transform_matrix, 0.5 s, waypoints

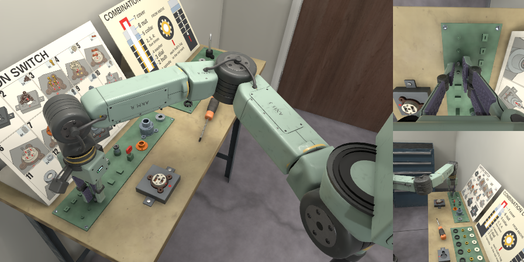R 727 80 850, 0 0 -100, 100 2 0, 15. Base. Camera 359 332 1457, 28 -65 -71, -90 -43 4
matrix: -0.017 1.000 0.005 0.727 1.000 0.017 0.000 0.080 0.000 0.005 -1.000 0.850; gripper: 0.015
base: 0.000 0.000 0.000

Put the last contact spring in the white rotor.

matrix: -0.017 1.000 0.006 0.727 1.000 0.017 0.001 0.080 0.001 0.006 -1.000 0.850; gripper: 0.000
